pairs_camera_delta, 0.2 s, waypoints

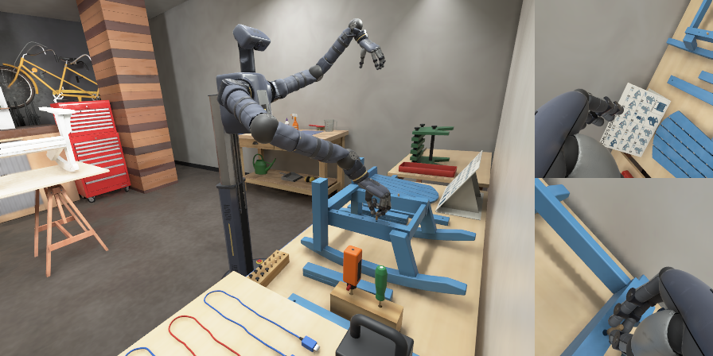R 393 122 939, 7 95 30, 90 7 -43, 1, tips 15 38 124, 24 53 125, 7 54 125, -10 40 64, -21 40 57. L 546 -596 1397, 21 82 54, -50 -38 78, 96, tips 15 12 123, 21 -106 124, 4 -106 125, -13 -107 122, -28 -104 102. Base. Camera 664, -7 -95 -30

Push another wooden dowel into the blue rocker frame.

R: position x=+0 y=+0 z=+0 rotation rx=+0.0 ry=+0.0 rz=-0.2 grip=-1 thumb thumb_x=-1 thumb_y=+1 thumb_z=+0 index index_x=+0 index_y=-1 index_z=+0 middle middle_x=+0 middle_y=+0 middle_z=+0 ring ring_x=+0 ring_y=+0 ring_z=+0 little little_x=+0 little_y=+0 little_z=+0 | L: position x=+0 y=+0 z=+0
